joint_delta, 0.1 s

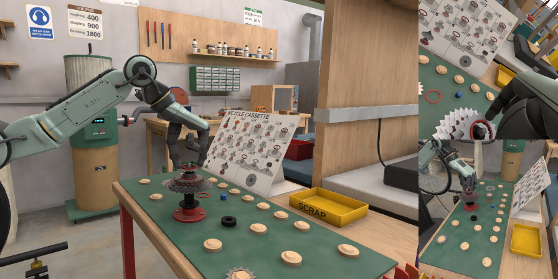R joints -4 8 116 1 -86 -1, 598 58 156, 0 0 -100, 100 10 0, 27, tips 19 25 149, 20 87 150, 8 54 76, -13 52 67. Torso joints 780. Base. Camera 456 -625 340, 27 95 -18, 96 -28 0

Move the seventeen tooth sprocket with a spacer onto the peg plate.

R511525504508467492485t502520496i502482496m500499500r500501500
